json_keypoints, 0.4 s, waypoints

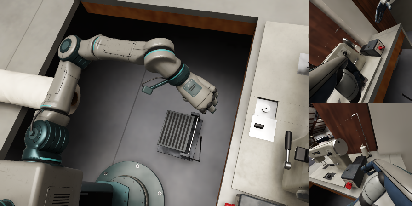R 535 -104 1106, 6 84 -54, 98 -16 -13, 93, tips 15 -10 122, 21 103 119, 4 105 123, -13 105 119, -28 101 98. L 535 315 1096, 23 -3 -97, -72 67 -19, 0, tips 22 -45 80, 18 -50 119, 6 -37 87, -9 -31 78, -20 -32 71. Camera 535 80 1794, -20 34 -92, 98 7 -19
{"right": {"points": [527.4, -204.7, 1171.8, 479.6, -95.5, 1113.5, 590.4, -113.2, 1099.3], "thumb": [14.8, -9.7, 122.0], "index": [21.3, 103.4, 119.1], "middle": [3.9, 105.1, 122.9], "ring": [-12.6, 105.4, 119.5], "little": [-28.4, 101.5, 98.4]}, "left": {"points": [506.7, 318.6, 1212.3, 527.3, 322.2, 1093.7, 541.7, 308.8, 1097.5], "thumb": [21.6, -44.9, 79.8], "index": [18.1, -50.3, 119.5], "middle": [6.1, -36.6, 87.2], "ring": [-9.1, -31.3, 78.4], "little": [-19.6, -32.1, 70.7]}}

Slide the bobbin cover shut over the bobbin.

{"right": {"points": [527.4, -204.9, 1172.3, 479.6, -95.6, 1114.2, 590.5, -113.3, 1100.0]}, "left": {"points": [558.3, 322.0, 1166.1, 602.3, 295.3, 1057.3, 615.2, 283.6, 1067.2], "thumb": [21.0, -44.5, 79.6], "index": [18.2, -50.2, 119.5], "middle": [6.2, -36.6, 87.1], "ring": [-9.2, -31.2, 78.3], "little": [-19.3, -32.0, 71.2]}}
